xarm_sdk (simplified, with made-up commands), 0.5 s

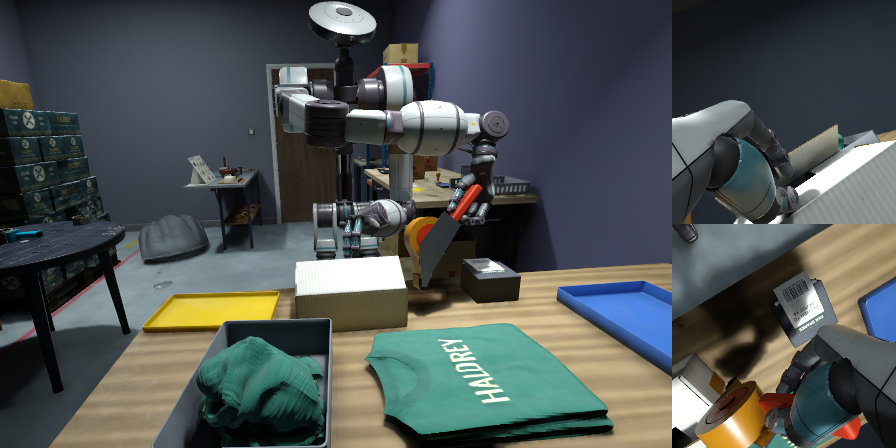R 575 228 247, 50 -74 -45, -1 52 -85, 15, tips 28 41 153, 29 80 154, 6 74 152. L 540 -52 134, 73 -27 -63, -59 20 -78, 13, tips 22 -42 153, 30 -75 154, 6 -75 155. Base. Camera 1473 -172 473, -96 8 -26, 9 100 -3
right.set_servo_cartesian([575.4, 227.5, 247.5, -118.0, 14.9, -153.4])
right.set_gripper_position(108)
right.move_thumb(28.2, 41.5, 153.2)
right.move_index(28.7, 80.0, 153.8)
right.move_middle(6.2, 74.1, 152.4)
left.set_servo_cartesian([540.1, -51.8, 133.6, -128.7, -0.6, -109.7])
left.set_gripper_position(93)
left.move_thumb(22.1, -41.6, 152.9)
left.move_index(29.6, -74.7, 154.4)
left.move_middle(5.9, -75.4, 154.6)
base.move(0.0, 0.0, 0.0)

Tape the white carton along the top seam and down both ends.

right.set_servo_cartesian([569.5, 220.1, 223.8, -104.9, 8.3, -150.4])
right.set_gripper_position(2)
right.move_thumb(23.6, 69.5, 142.2)
right.move_index(29.0, 60.3, 147.5)
right.move_middle(6.8, 67.8, 149.4)
left.set_servo_cartesian([538.2, -52.3, 127.6, -129.2, -0.4, -109.8])
left.set_gripper_position(224)
left.move_thumb(20.1, -23.1, 155.7)
base.move(0.1, 0.0, 0.0)
